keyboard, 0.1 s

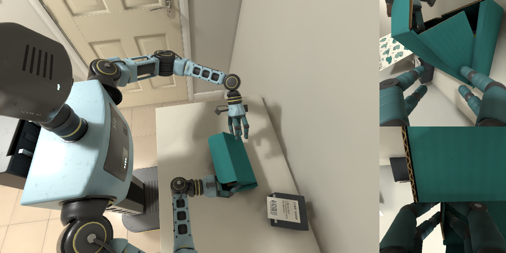R 139 749 147, 99 9 8, -8 -6 100, 0, tips 18 -6 130, 19 6 130, -19 7 131, -19 -5 131. L 170 726 348, 13 61 -78, -10 79 60, 54, tips 18 36 131, 19 -35 131, -19 -35 131, -19 36 131. Base. Camera 1659, -5 88 48, 100 6 0

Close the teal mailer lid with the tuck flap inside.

L> f5 i2 x1 thumb 1 -1 0
